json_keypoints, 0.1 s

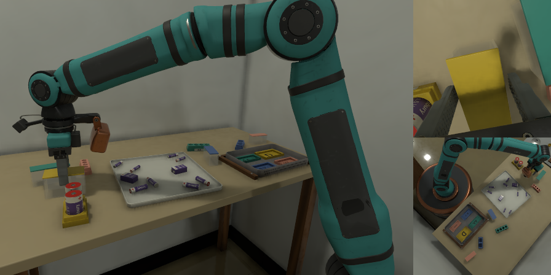R 478 633 50, 0 0 -100, 100 5 0, 63. Camera -243 541 367, 88 -37 -29, -37 -93 6
{"arm": {"points": [478.6, 632.7, 170.4, 437.1, 630.8, 50.5, 519.8, 634.5, 50.3]}}

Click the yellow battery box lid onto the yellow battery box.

{"arm": {"points": [478.7, 632.6, 168.0, 437.2, 630.8, 48.1, 519.9, 634.5, 48.0]}}
